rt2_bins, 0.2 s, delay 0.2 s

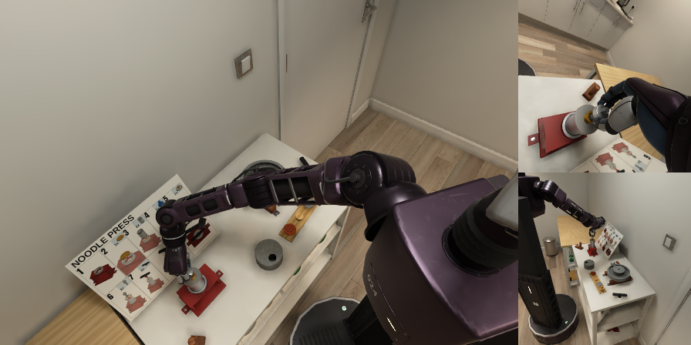R 493 -291 210, 0 0 -100, 25 97 0, 19, tips 13 23 104, 20 55 105, 5 54 105, -8 33 51, -18 33 46. Base. Camera 315 74 1097, -11 -59 -80, -96 27 -7

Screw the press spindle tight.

0 128 127 127 126 128 75 241 128 129 127 128 128 128 128 127 127 129 129 127 128 128 128 128 128 128
